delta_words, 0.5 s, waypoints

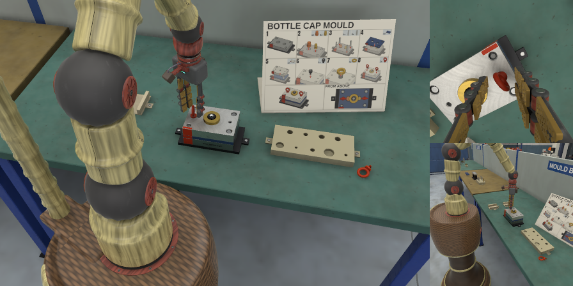R -81 824 884, 0 100 0, -76 0 64, 42. Base. Camera 1807, -1 75 67, 100 2 0

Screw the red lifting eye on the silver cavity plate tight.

R right 0 ccw 65 B500500500
